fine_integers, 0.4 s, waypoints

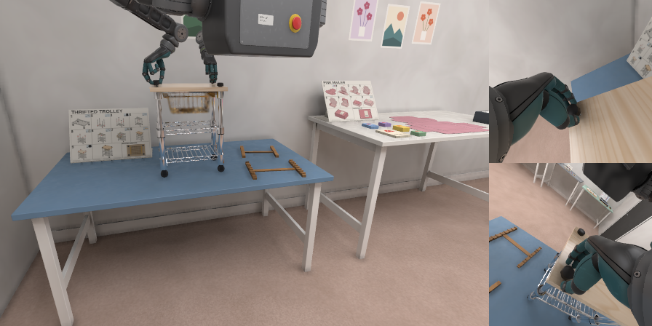R 597 -138 444, 0 0 -100, -96 27 0, 38, tips 15 20 124, 24 73 126, 6 73 125, -10 40 66. L 492 185 449, 1 -1 -100, -4 -100 1, 22, tips 16 -26 125, 24 -62 126, 6 -64 125, -10 -43 55. Base. Camera -745 534 529, 78 -52 -34, -54 -84 2
59685,-13828,44425,19005,-24984,19,3792,1541,2032,12425,2419,7341,12562,642,7308,12516,-981,4003,6595,49197,18545,44906,31281,-547,108,2194,1562,-2616,12454,2425,-6246,12590,604,-6372,12526,-1023,-4286,5531,0,0,0

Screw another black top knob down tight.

59630,-13816,44413,19003,-24980,15,3785,1547,2036,12426,2433,7402,12498,665,7373,12535,-985,4077,6540,49187,18500,45085,31297,-547,85,702,1805,-4546,11939,2195,-5000,12188,583,-5681,12203,-1021,-4290,5524,-6,-7,0
